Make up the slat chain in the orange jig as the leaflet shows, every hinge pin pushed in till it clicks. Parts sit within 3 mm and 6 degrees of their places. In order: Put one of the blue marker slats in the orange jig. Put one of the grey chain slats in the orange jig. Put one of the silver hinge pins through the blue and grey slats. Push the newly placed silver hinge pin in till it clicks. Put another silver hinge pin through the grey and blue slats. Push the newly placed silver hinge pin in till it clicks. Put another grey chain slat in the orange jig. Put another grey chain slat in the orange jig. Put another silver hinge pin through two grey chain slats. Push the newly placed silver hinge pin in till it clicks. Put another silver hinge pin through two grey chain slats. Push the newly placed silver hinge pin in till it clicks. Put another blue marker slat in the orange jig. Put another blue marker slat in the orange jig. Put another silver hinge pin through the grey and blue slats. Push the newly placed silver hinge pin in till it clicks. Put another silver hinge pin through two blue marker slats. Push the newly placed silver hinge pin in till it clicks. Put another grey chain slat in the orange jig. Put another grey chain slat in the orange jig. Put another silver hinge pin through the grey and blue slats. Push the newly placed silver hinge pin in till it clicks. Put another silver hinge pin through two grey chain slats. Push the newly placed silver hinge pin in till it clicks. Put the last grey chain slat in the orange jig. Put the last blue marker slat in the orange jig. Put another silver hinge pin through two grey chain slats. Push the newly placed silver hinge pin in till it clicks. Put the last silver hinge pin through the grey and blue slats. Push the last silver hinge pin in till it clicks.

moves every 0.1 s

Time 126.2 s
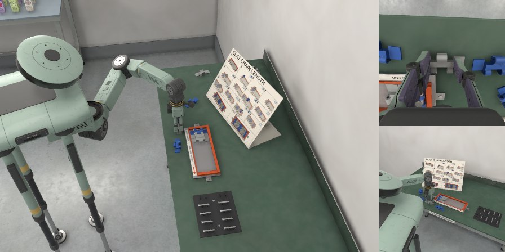C546 R484859594500600500482500598042e416814652

hold
hold
hold
hold
R500491500
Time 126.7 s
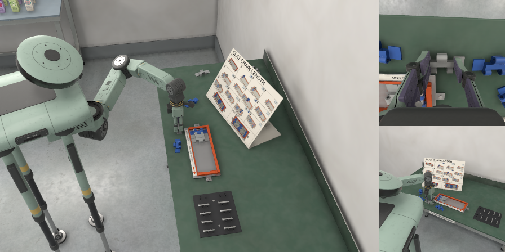C546 R484858594500600500482500598042e416814652

R500482500
R500475500
R501475499500499501500
R504483496500494501500
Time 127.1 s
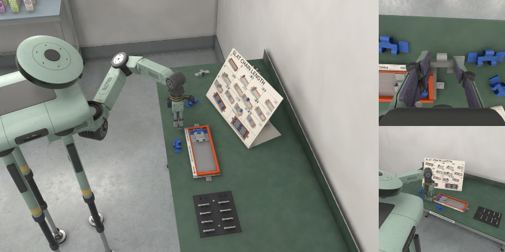C546 R484848594500600500481500598042e417809651

R508493491500487500500
R516498482500476500500
R523499473500465500500
R529499466500457500500e531481476
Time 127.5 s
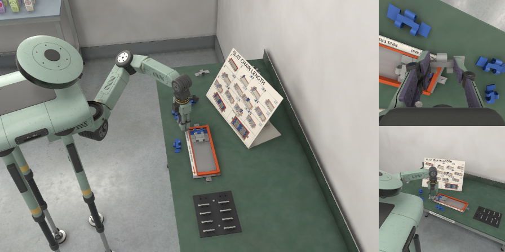C546 R492847585499600500443500582042e423802645

R531500463500452499500e538492475
R531500464500451499500e538497474
R531500464500452499500e537501472
R529501466500455499500e532498471
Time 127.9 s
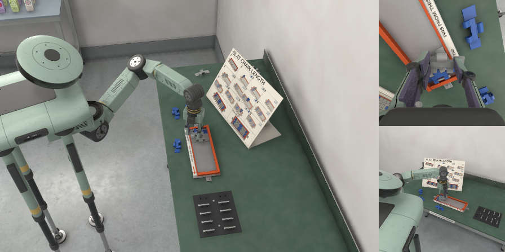C546 R503847571500600500406500533042e440800633

R526502469500459499500e528499473
R519502478500470499500e522506482
R511504487500482500500e514508490
R505511494499491500500e507509498
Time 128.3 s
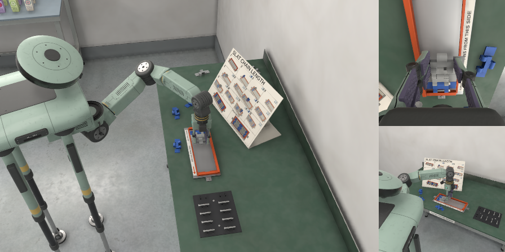C546 R512849561500600500401500487042e449801625

R502517498e503508502
R500517500
R500512500
hold
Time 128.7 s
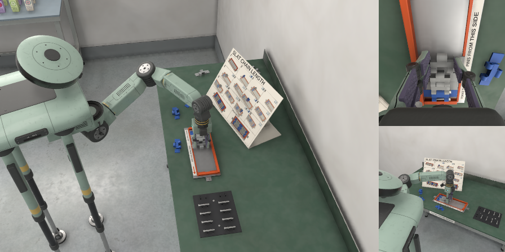C546 R512855560500600500401500486042e450804625

R500502500
hold
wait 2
R502499501
R504499502
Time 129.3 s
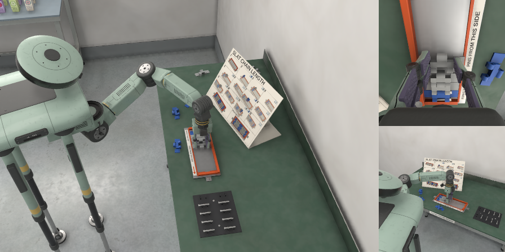C546 R513855561500600499401500486042e450804625

R503502502
R501504502
R500504503
R500503505
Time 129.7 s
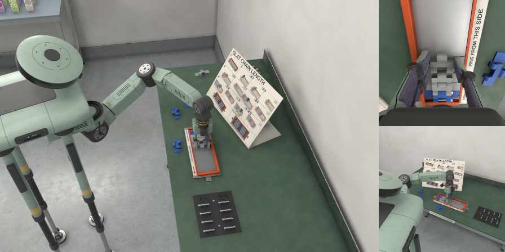C546 R513856562500600500401500486042e450805626

R499502506
R499501506
R500500506
R500500505
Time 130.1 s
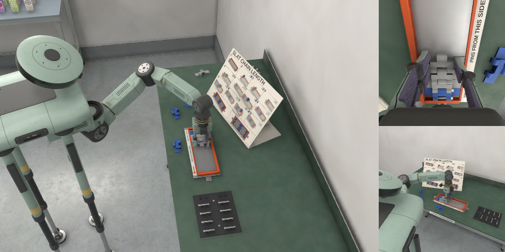C546 R513856564500600499401500486042e449805627

R500501503
hold
hold
R500500501500500500510
